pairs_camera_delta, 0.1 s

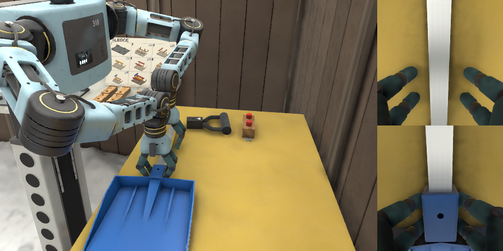R -89 141 906, 0 89 45, 99 4 -9, 31, tips 19 -23 130, 19 24 131, -19 24 131, -19 -23 131. L -71 57 1051, 0 89 45, 99 4 -9, 55, tips 18 36 131, 19 -35 131, -19 -35 131, -19 34 131. Base. Camera 1409, 0 -89 -45

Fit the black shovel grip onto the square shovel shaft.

R: position x=+0 y=-1 z=+0 rotation rx=+0.2 ry=-0.1 rz=+0.1 grip=-15 thumb thumb_x=+0 thumb_y=+32 thumb_z=-16 index index_x=+0 index_y=-49 index_z=-35 middle middle_x=+0 middle_y=-49 middle_z=-36 ring ring_x=+0 ring_y=+48 ring_z=-34 | L: position x=+3 y=-29 z=-9 rotation rx=+0.0 ry=+2.2 rz=+1.2 grip=+7 thumb thumb_x=+0 thumb_y=+3 thumb_z=+0 index index_x=+0 index_y=-4 index_z=+0 middle middle_x=+0 middle_y=-5 middle_z=+0 ring ring_x=+0 ring_y=+5 ring_z=+0 | base forward=+0 left=+0 turn_left=+0.0
